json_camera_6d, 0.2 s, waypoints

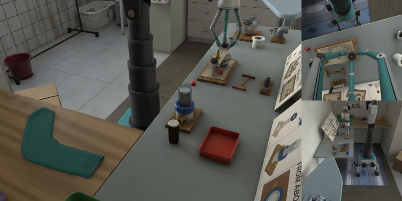R 302 -233 1147, 5 83 56, 94 -23 24, 36, tips 0 -24 199, 21 12 199, -22 13 199. Base. Camera 1377, -5 -83 -56
{"arm": {"position": [0.302, -0.233, 1.147], "rotation": [-0.329, -0.514, 0.792, 0.943, -0.227, 0.244], "gripper": 0.036, "thumb": [0.000, -0.024, 0.199], "index": [0.021, 0.012, 0.199], "middle": [-0.022, 0.013, 0.199]}, "base": [0.000, 0.000, 0.000]}

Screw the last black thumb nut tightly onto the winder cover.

{"arm": {"position": [0.302, -0.232, 1.147], "rotation": [-0.684, -0.380, 0.623, 0.727, -0.418, 0.544], "gripper": 0.036, "thumb": [0.000, -0.024, 0.198], "index": [0.021, 0.012, 0.199], "middle": [-0.022, 0.013, 0.199]}, "base": [0.000, 0.000, 0.000]}
